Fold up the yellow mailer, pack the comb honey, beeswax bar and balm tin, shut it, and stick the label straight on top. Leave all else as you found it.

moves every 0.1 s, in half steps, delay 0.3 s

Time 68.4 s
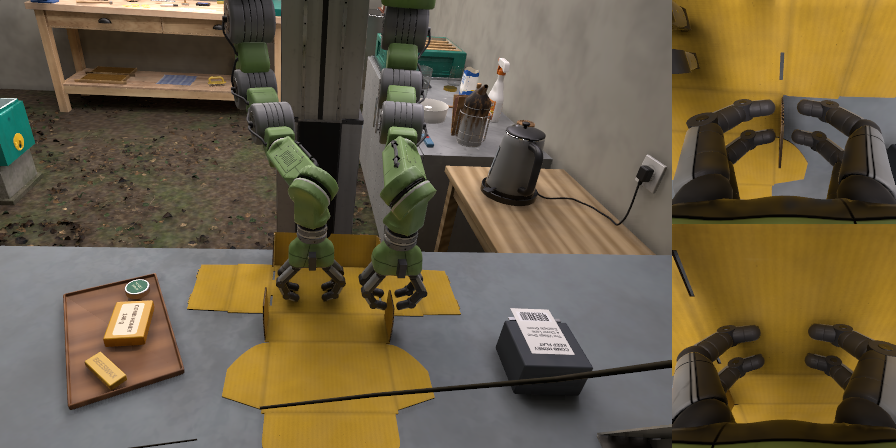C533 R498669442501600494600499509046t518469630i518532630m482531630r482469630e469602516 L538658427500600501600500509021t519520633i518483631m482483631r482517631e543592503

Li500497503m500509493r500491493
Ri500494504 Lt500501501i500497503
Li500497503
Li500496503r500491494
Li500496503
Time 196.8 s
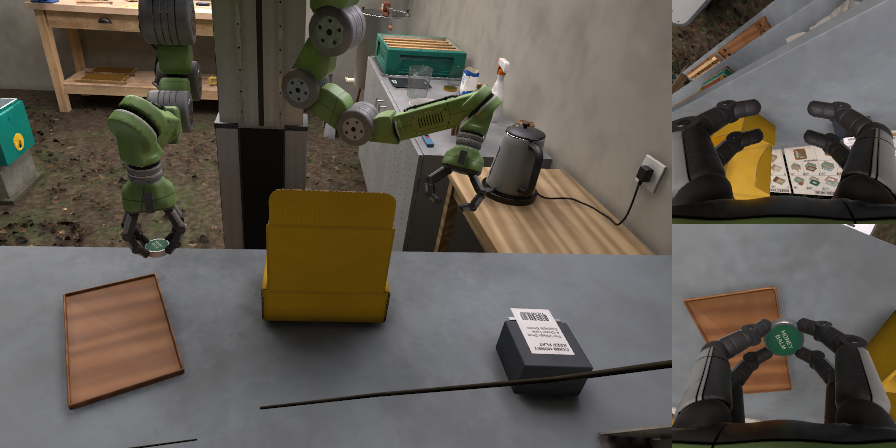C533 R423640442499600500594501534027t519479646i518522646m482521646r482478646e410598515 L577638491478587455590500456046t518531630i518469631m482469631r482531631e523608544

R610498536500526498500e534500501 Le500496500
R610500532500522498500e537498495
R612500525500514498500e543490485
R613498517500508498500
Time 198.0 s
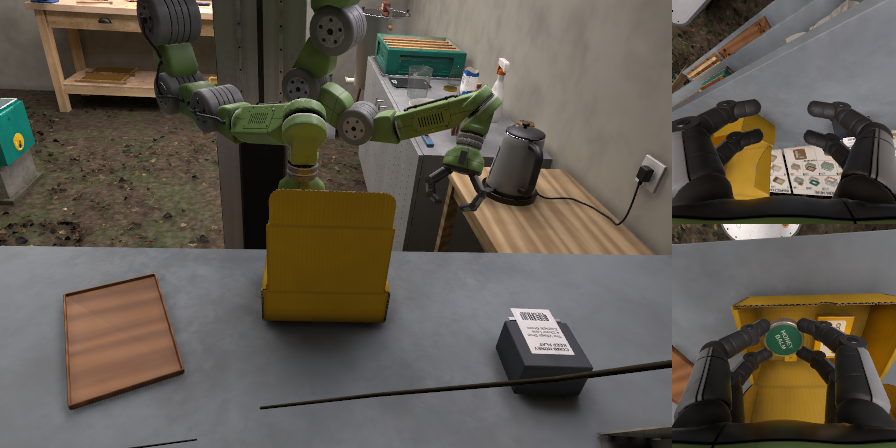C533 R493641454499600501600501505028t519478646i518522646m482522646r482478646e439592509 L578638491478587455590500457046t518531630i518469631m482469631r482531631e522608544

R482566499
R484560501
R490548501
R494536502
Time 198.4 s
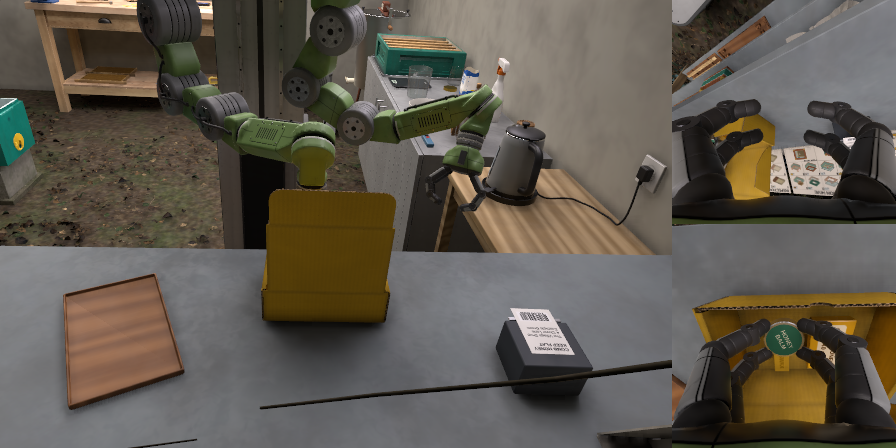C533 R495652452499600501600501505028t519478646i518522646m482522646r482478646e442595507 L577638491478587455590500457046t518531630i518469631m482469631r482531631e522608544

R496524500
R496518502
R498512502
R498508502
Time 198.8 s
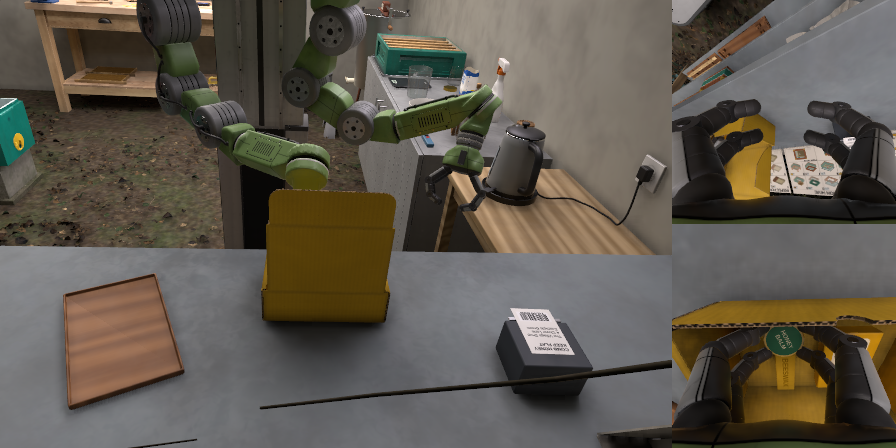C533 R494662452499600501600500505028t519478646i518522646m482522646r482478646e440601508 L577638491478587455590500456046t518531630i518469631m482469631r482531631e522608544

R498502502
R498500502
hold
hold
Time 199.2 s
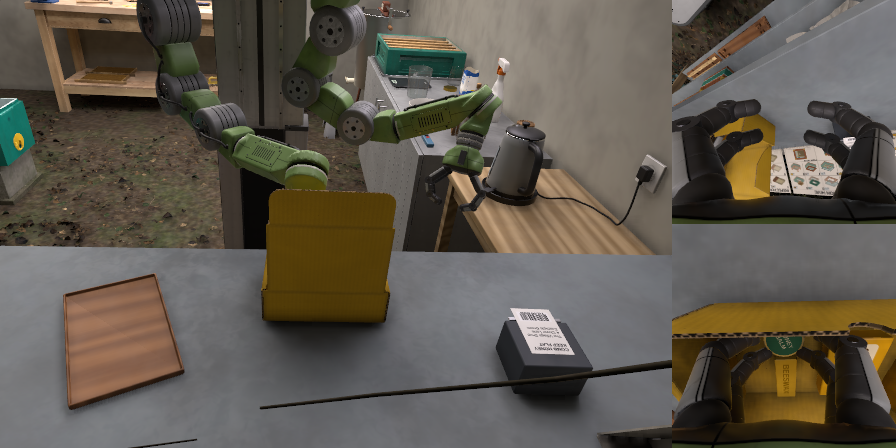C533 R494665452500600500600500505028t519478646i518522646m482522646r482478646e440602508 L577638491478587455590500456046t518531630i518469631m482469631r482531631e522608544

Rt499512496i500483494m500484495r500516494
Rt500504499i500494499m500494499r500506499
Rt500499500i500501500m500501500r500499500
Rt500499500i500501500r500499500
Rt500498500i500501500m500501500r500499500
Rt500498500i500502500m500502500r500498500
Rt500496500i500504500m500504500r500496500
Ri500504499
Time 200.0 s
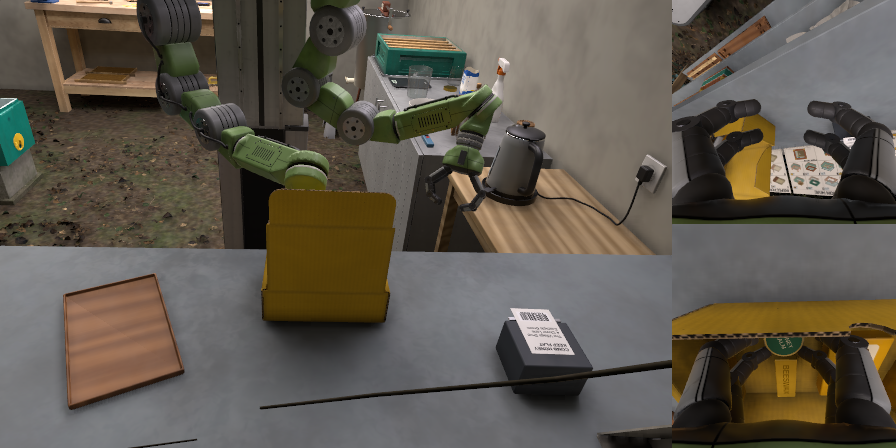C533 R494665452500600500600500505032t519476646i518524647m482524646r482476646e440602508 L577638491478587455590500456046t518531630i518469631m482469631r482531631e522608544

Ri500502500
Ri500501500
Rt499499500m500501500r500499500
hold
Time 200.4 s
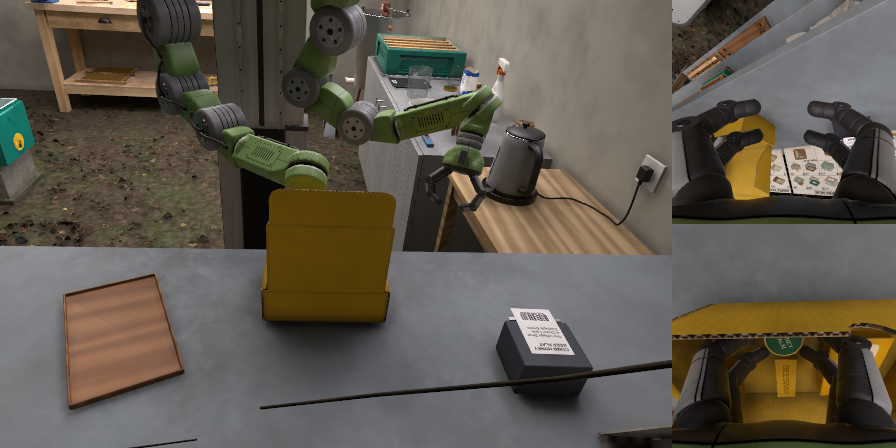C533 R494665452500600500600500505039t519472647i518528646m482527646r482473646e440602508 L577638491478587455590500456046t518531630i518469631m482469631r482531631e522608544

R498494502
R498484502
R500470502
R504448502
R508430503
R512418505
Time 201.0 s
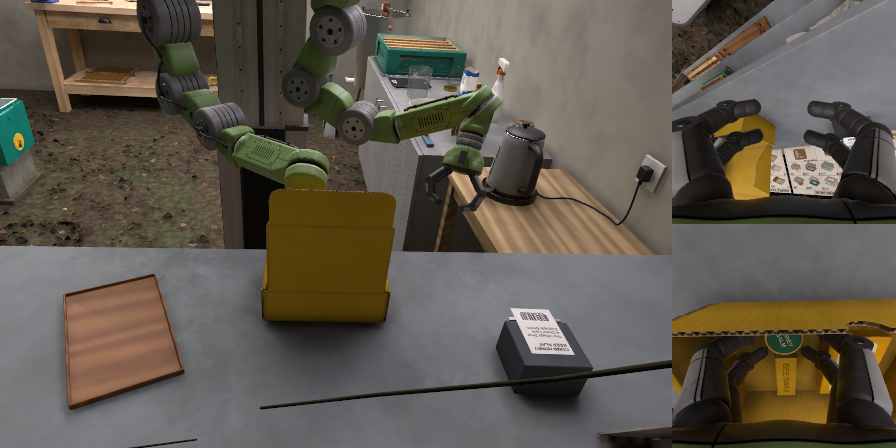C533 R493664452500600500600500505041t518471647i518529646m482528646r482471646e440602508 L577638491478587455590500456046t518531630i518469631m482469631r482531631e522608544

R509418509
R502428526
R493444544e490482521
R490464547e488494525
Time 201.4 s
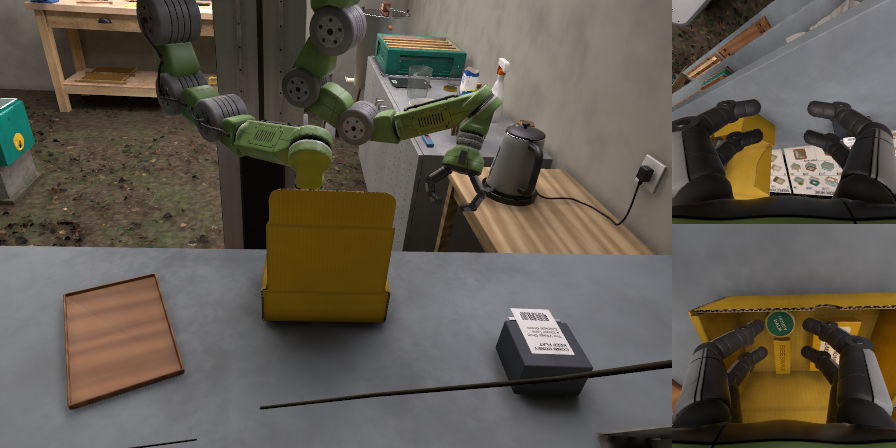C533 R495650453500600500600500505041t518471647i518529646m482529646r482471646e441596508 L577638491478587455590500456046t518531630i518469631m482469631r482531631e522608544

R491480539
R494492524
hold
hold
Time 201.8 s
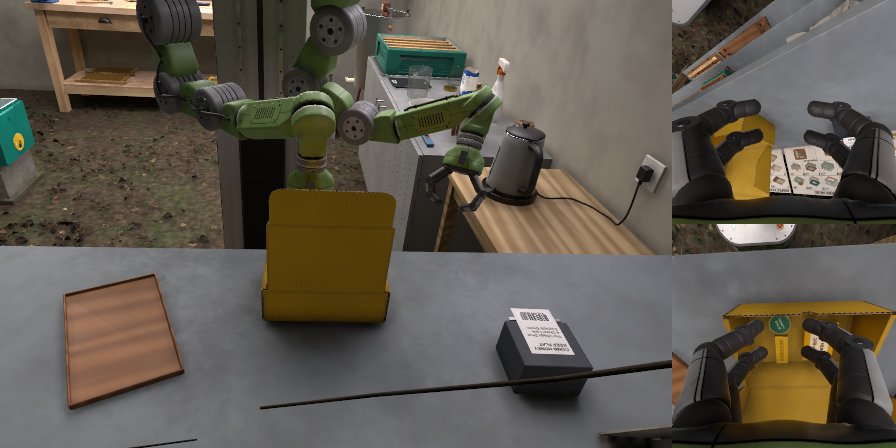C533 R495638460500600499600500505041t518471647i518529646m482529646r482471646e440591512 L577638491478587455590500456046t518531630i518469631m482469631r482531631e522608544

hold
hold
Lt500505505i500495505m500495505r500505505
Lt500517514i500482514m500482514r500519514
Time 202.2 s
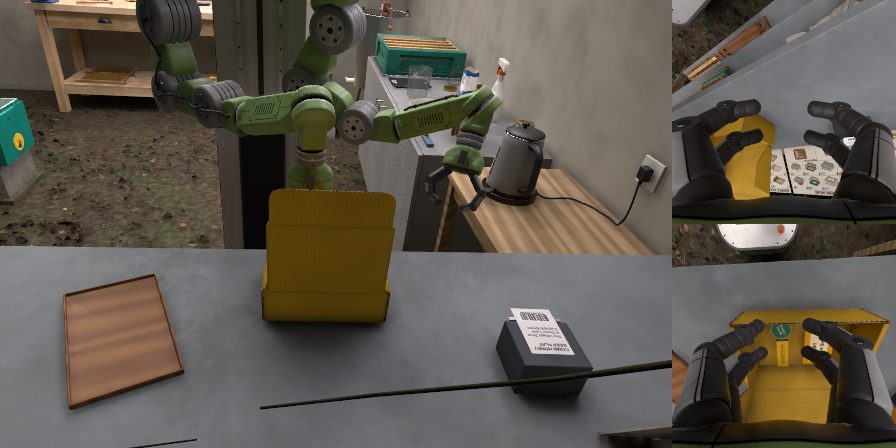C533 R495637462500600500600500505041t518471647i518529646m482529646r482471646e439591513 L577638491478587455590500456046t518531630i518469631m482469631r482531631e522608544

Lt500533516i500467516m500467516r500533516
Lt500534510i500465509m500465509r500535509
hold
Lt500511499i500490499m500490499r500510499
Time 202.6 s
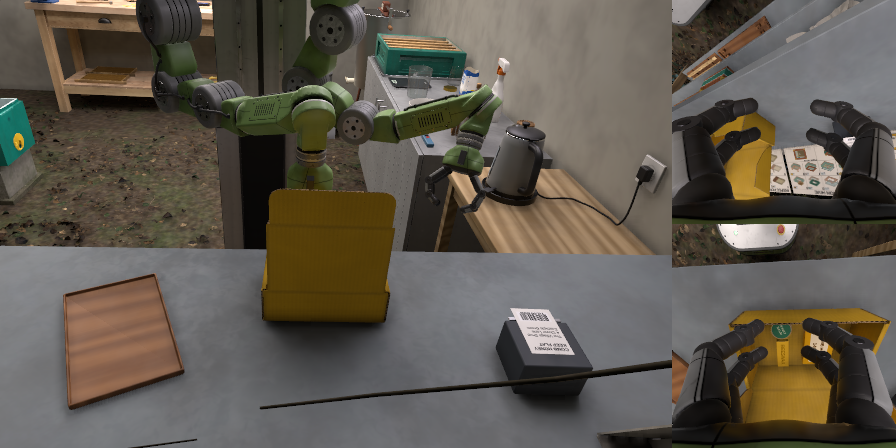C533 R495637462500600500600500505041t518471647i518529646m482529646r482471646e439591513 L577638491478587455590500456060t518538637i518462637m482462638r482538637e522608544

Li500497500r500503500
hold
hold
B495507495
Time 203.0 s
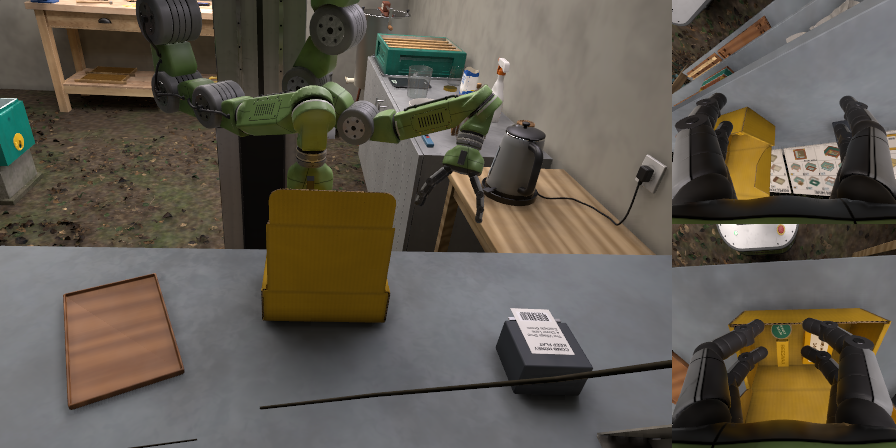C533 R495637462500600500600500505041t518471647i518529646m482529646r482471646e439591513 L577638491478587455590500456126t518572647i518427646m482427647r482573646e522608544

B486519487
B477531479
B471540473
B468545470
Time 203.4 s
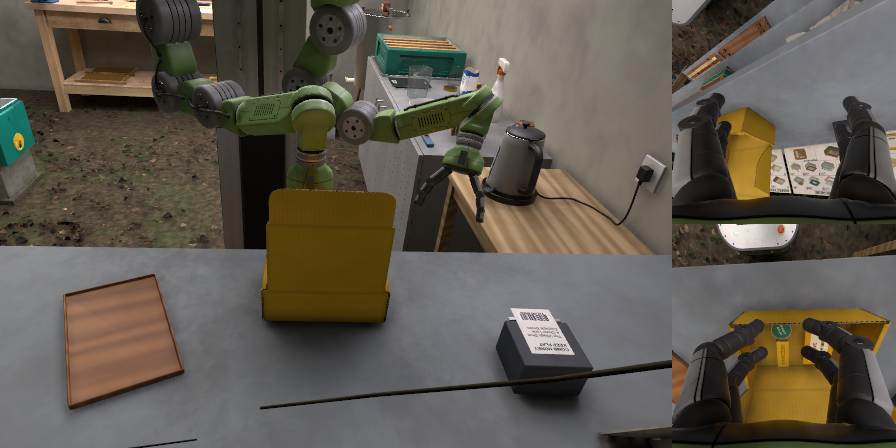C533 R495637462500600500600500505041t518471647i518529646m482529646r482471646e440591514 L577638490478587455590500456126t518574647i518426647m482426646r482574647e523608545

B468544470
B472538475
B480528481
B490515489
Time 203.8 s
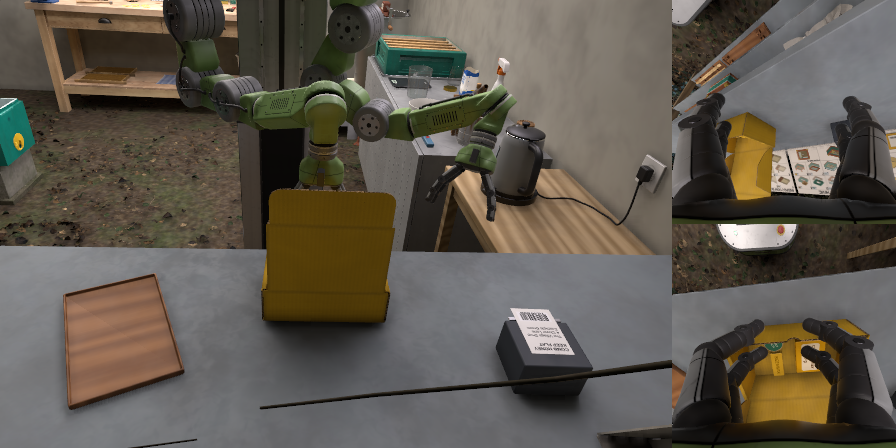C533 R502637473500600500600500497041t518471647i518529646m482529646r482471646e451591528 L587638495475587457586500450126t518574647i518426647m482426646r482574647e536607552

hold
hold
hold
hold
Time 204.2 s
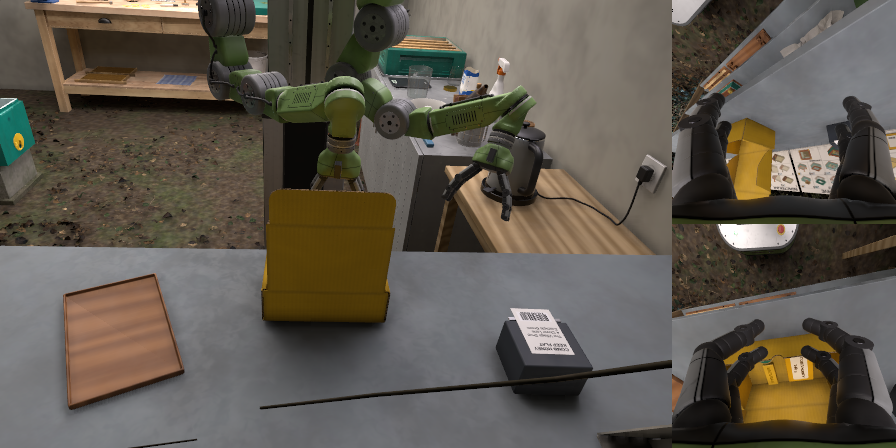C533 R510637480499600500600501491041t518471647i518529646m482529646r482471646e460591538 L595638497472586458583500445126t518574647i518426647m482426646r482574647e546608557

hold
hold
hold
hold
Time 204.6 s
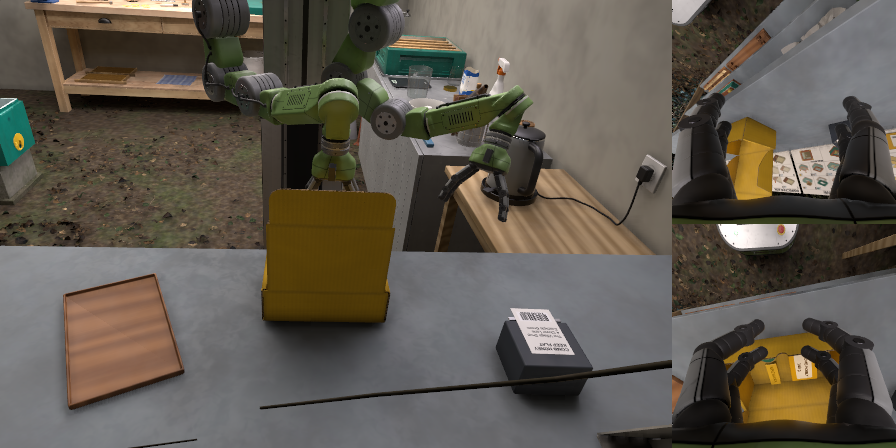C533 R507637479500600500600500491041t518471647i518529646m482529646r482471646e460591537 L593638495473587459583500444126t518574647i518426647m482426646r482574647e546608557

hold
hold
R498494498498494502500t500501500i500499500m500499500r500501500 L496498498502500502500t500497500i500503500m500504500r500497500
R500486494496488504500t500505499i500493499m500493499r500507499 L494500494502498504500t500491500i500509500m500510500r500491500
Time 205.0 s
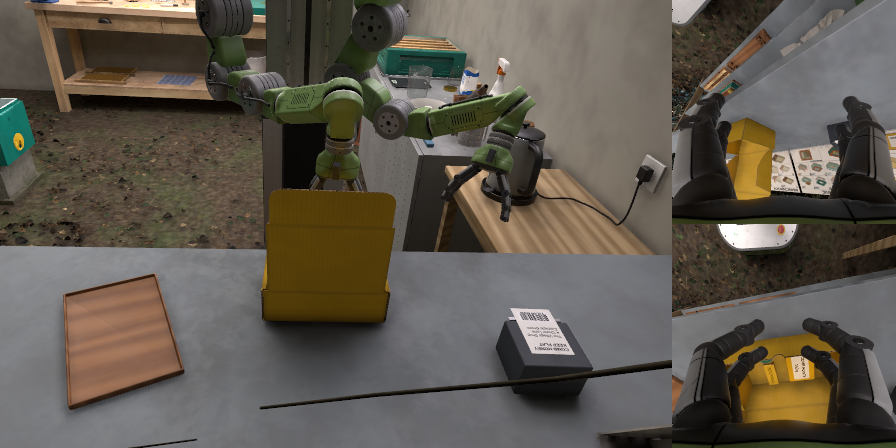C533 R509637480500600500600500492041t518471647i518529646m482529646r482471646e460591537 L595638496472587458583500445126t518574647i518426647m482426646r482574647e547608557

R499476486494480506500t500501500i500499500m500499500r500501500 L485500487504496504500t500488500i500511500m500512500r500489500
R495470480491472509500i500501500 L479500481508496507500t500490500i500511500m500512500r500489500
R493466476489466509500 L470500472511494509500t500493500i500511500m500512500r500489500
R492466474491464511500 L464502466513492511500t500495500i500511500m500512500r500489500
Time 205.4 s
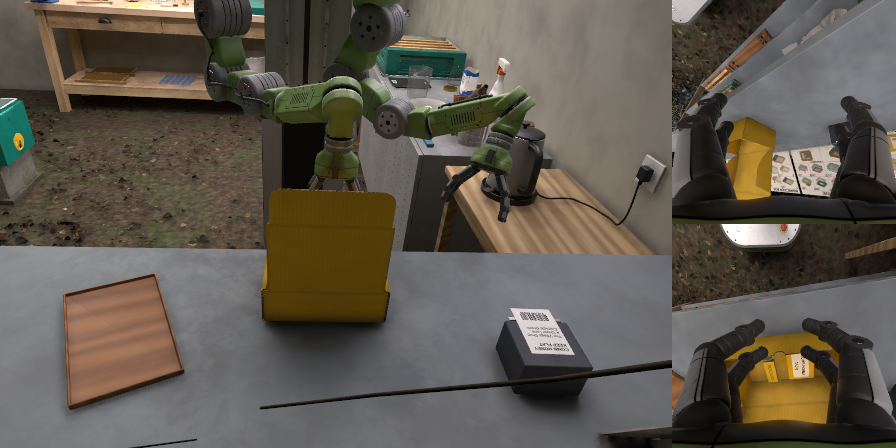C533 R508636479499600499600501494040t518472647i518528646m482528646r482472646e461590537 L593638495472587459583501445126t518572647i518428647m482429647r482572647e547607556

R494462474491464511500m500501500 L462502464515492513500t500495500i500511500m500512500r500489500
R496462474489466511500r500499500 L464502464515492515500t500494500i500511500m500512500r500489500
R494464474489466511500e510494493 L464502464515492515500t500493500i500511500m500512500r500489500
R495464476489464511500e508494494 L464500462513490513500t500492500i500510500m500505500r500489500
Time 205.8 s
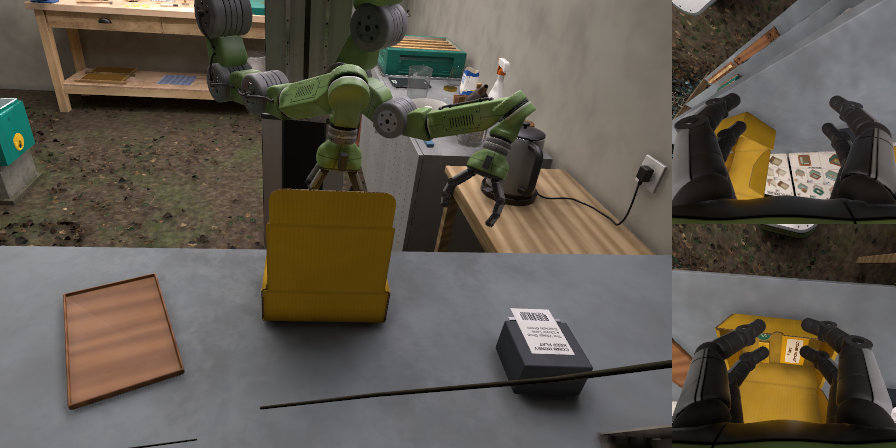C533 R507629473493599491598509519039t518472646i518527646m482527646r482473646e463588535 L588639489467588465586511449097t518558647i518445647m482447647r482555647e547605554

R495464476489464511500e508498494 L462502462513490513500t500491500i500504500m500504500r500496500
R495464476489466509500 L462504464515492513500t500491500i500504500r500496500
R492464474489466511500 L462500462515492513500t500496500i500501500m500501500r500499500
R492464474489464511500 L462502462515492513500t500496499i500513498m500512498r500488498
